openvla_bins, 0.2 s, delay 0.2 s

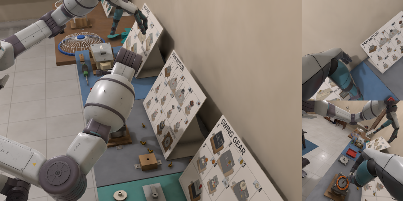R -143 -11 1523, -7 82 56, -23 -56 79, 3, tips 21 42 153, 24 76 155, 9 55 79. L -104 -319 1776, 2 84 54, -100 5 -3, 119, tips 22 14 152, 30 -130 154, 6 -130 154. Camera 1004, -2 -84 -54

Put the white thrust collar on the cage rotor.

128 132 130 128 128 128 0 128 128 128 128 128 128 128 128 128 128 128 128 128 128 128 255 128 128 128 128 128 128 128 128 128
